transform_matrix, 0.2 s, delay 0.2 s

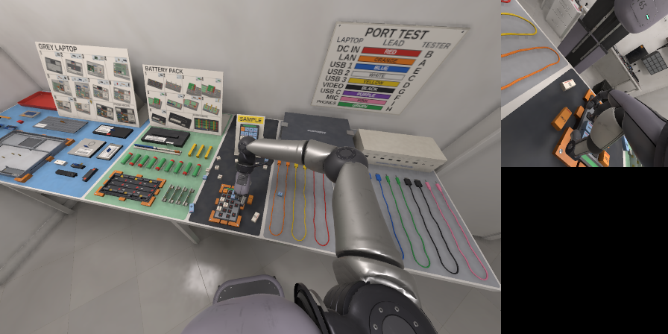R 427 -33 30, 0 1 -100, -92 38 0, 29, tips 13 11 91, 13 68 92, 6 36 62, -8 34 55. Base. Head -8 52. Camera 125 -13 607, 61 -8 -79, -14 -99 0
matrix: -0.380 -0.925 -0.002 0.427 -0.925 0.380 0.008 -0.033 -0.007 0.005 -1.000 0.030; gripper: 0.029; thumb: 0.013 0.011 0.091; index: 0.013 0.068 0.092; middle: 0.006 0.036 0.062; ring: -0.008 0.034 0.055
base: 0.000 0.000 0.000
head: -0.140 0.909

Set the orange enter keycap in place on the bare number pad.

matrix: -0.387 -0.922 0.000 0.426 -0.922 0.387 0.006 -0.051 -0.005 0.003 -1.000 0.010
